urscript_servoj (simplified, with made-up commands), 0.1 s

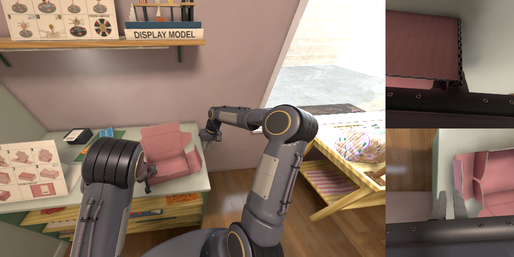R joints 11 29 8 88 -14 64 5, 499 -248 153, 0 19 -98, 2 98 19, 12. L joints -47 56 -41 113 -31 -6 53, 528 94 26, 54 -1 -84, 1 100 -1, 10. Torso joints 544. Base. Head -18 40. Camera 52 -27 708, 73 -23 -64, -30 -95 0
right: servoj([0.1851, 0.4983, 0.1470, 1.5368, -0.2527, 1.1138, 0.0805])
right: rq_move(228)
left: servoj([-0.8139, 0.9732, -0.7174, 1.9646, -0.5383, -0.0999, 0.9217])
left: rq_move(232)
set_torso([0.544])
set_base([0.000, 0.000, 0.0000])
set_head([-0.3084, 0.6986])

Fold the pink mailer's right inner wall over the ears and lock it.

right: servoj([0.3135, 0.5791, 0.1572, 1.5064, -0.1838, 1.0502, -0.0775])
left: servoj([-0.8449, 1.0343, -0.7667, 1.9743, -0.5034, -0.1715, 0.9365])
left: rq_move(233)
